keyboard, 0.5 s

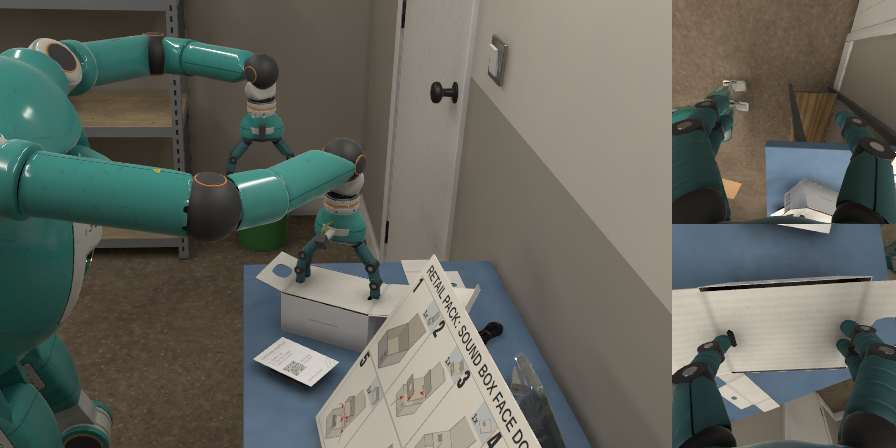R 34 742 1228, 1 100 1, -92 0 40, 120, tips 0 -69 145, 12 69 146, -12 68 146. L -132 714 1605, 0 100 -1, 99 0 11, 118, tips 0 68 146, 12 -67 147, -12 -67 147. Base. Camera 834, 2 46 89, 100 -4 0

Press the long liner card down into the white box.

R> f3 x6 thumb 0 1 0 index 0 -1 0 middle 0 -2 1
